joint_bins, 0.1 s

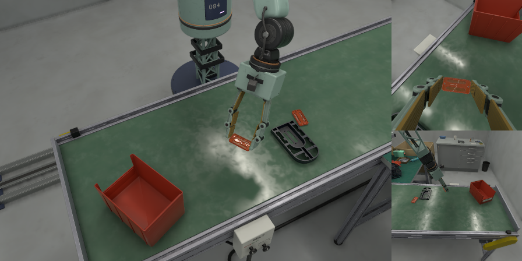R joints 13 54 89 -44 26 88, 940 -325 875, 19 -36 -91, -89 -46 0, 77. Torso joints 166. Base. Camera 1517 -712 1719, -60 24 -76, 43 90 -6

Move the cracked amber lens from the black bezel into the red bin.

133 129 122 134 131 118 106 128 128 128 128
